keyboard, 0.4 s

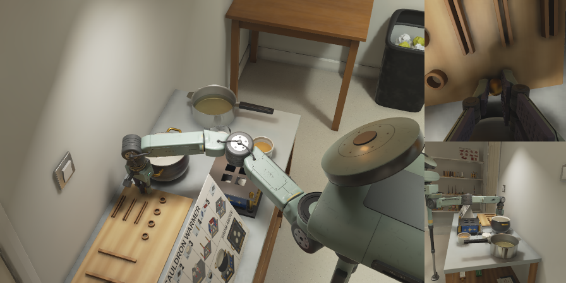R -258 1475 1179, 9 99 8, -86 3 51, 15. Base. Camera 1506, 0 72 69, 100 1 0

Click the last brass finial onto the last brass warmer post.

> a8 r29 s7 x15
